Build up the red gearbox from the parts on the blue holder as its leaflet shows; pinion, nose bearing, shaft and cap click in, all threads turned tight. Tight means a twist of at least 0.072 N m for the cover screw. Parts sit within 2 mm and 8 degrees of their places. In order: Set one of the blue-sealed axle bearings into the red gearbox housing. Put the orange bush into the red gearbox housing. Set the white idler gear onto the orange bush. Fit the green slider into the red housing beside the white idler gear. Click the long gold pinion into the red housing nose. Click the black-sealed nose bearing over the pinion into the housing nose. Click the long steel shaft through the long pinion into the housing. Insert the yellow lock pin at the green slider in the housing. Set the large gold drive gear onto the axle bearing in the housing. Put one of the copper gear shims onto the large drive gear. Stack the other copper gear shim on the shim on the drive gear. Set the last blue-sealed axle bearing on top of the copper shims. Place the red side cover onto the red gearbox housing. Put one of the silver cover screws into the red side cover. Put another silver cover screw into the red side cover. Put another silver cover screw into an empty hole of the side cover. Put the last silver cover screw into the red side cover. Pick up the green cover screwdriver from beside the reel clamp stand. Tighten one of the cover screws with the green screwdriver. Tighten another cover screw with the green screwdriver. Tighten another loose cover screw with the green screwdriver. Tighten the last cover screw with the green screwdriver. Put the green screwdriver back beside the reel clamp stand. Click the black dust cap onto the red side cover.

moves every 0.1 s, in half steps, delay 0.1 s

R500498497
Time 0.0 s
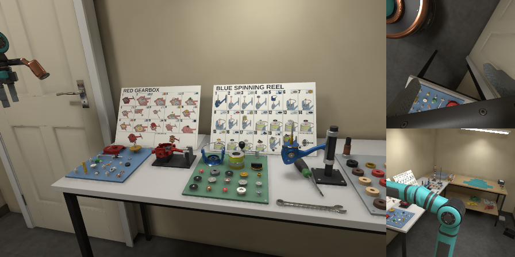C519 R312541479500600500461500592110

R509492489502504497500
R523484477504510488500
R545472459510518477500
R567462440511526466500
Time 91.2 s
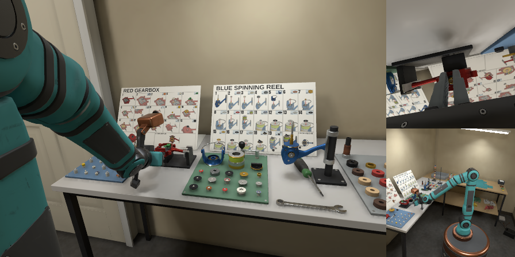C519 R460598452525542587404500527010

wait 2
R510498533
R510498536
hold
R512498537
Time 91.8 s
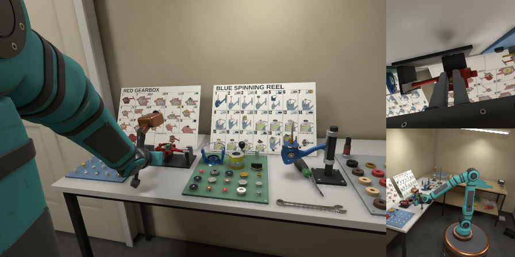C519 R460598452524543587404500527010

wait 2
R509498527
R506498518
R504498508
R502498501
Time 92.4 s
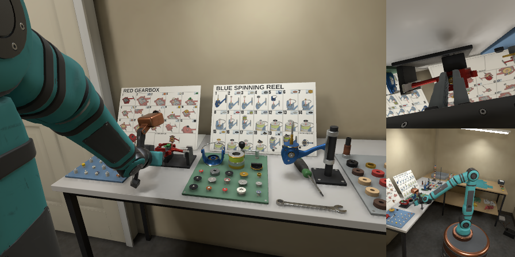C519 R460598452524543587404500527010

R503498500
R503498500503500500506
hold
hold
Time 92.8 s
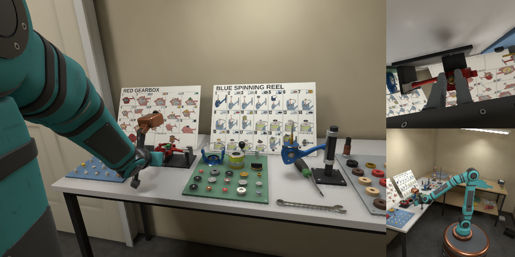C519 R460598452524542588404500527016

R502498501
hold
hold
R500498500500500500505
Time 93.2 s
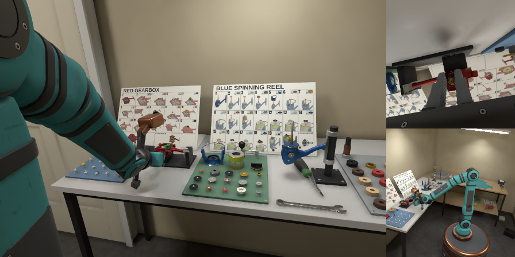C519 R460598452524542588404500527016

hold
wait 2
R501496498
R500496500
R502496501
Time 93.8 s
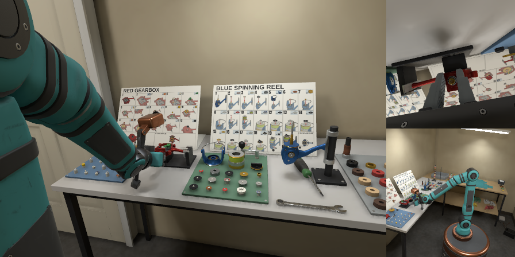C519 R460598452524542588404500527021

R500496503
R502498501500500500496
hold
R500498500500500500496
